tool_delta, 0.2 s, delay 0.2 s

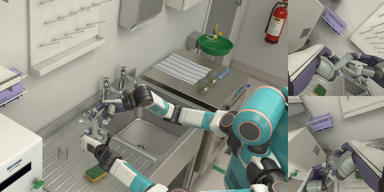R -53 1063 1371, -53 61 -59, -66 14 74, 51, tips 15 15 122, 23 80 123, 7 80 123, -8 32 78, -18 32 70. L -59 1108 1351, 14 21 97, 99 -10 -12, 22, tips 16 -27 122, 24 -64 123, 7 -63 123, -8 -28 64, -17 -31 56. Camera 1511, 8 55 83, 99 -13 0

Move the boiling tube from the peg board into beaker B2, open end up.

R502500505500499500499t500500500i500500500m500500500r500500500l500500500 L501501500500500501485t501483495i499507499m499510496r500500499l500500501
